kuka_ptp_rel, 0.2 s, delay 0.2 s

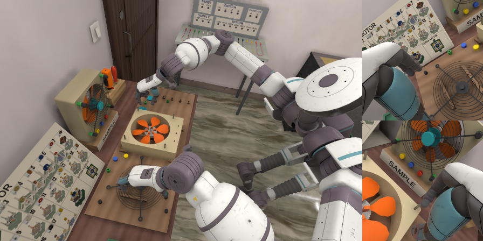R joints 147 57 -102 103 71 -71 54, 832 -307 988, 2 -5 -100, 100 -9 2, 23, tips 21 28 153, 22 88 155, 8 54 91. L joints 132 45 -79 94 77 -73 30, 863 164 1017, 0 0 -100, -94 34 0, 119, tips 22 14 152, 30 -130 154, 6 -130 154. Torso joints 271. Base. Camera 860 443 1697, -20 -64 -74, -98 17 11

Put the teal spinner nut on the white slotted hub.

R: PTP_REL {A1 -2.49, A2 1.70, A3 1.00, A4 -3.42, A5 5.46, A6 4.37, A7 -12.91}
R: GRIP(23.4)
L: PTP_REL {A1 -0.06, A2 -0.02, A3 -0.03, A4 -0.06, A5 -0.01, A6 0.05, A7 -0.02}
